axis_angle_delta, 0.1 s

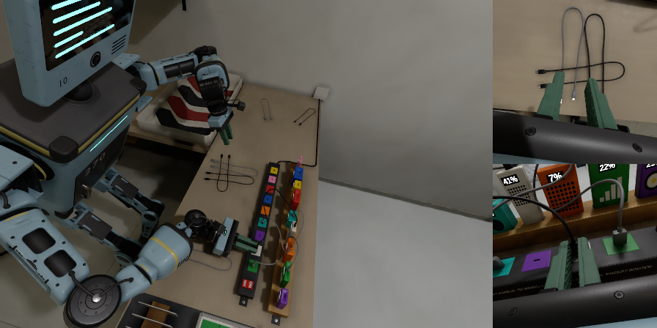R 656 -107 39, 97 0 -22, 0 -100 0, 9. L 462 229 170, 31 -2 -95, -9 -100 -1, 26. Base. Camera 639 -422 767, -10 67 -73, 97 24 9

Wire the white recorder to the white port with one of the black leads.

right position: -0.1 0.0 -1.3; rotation: -0.20 -0.80 0.56 0.9; gripper: 0.0
left position: 0.2 0.0 -0.1; rotation: 0.40 0.92 -0.02 0.1
base: 0.0 0.0 0.0
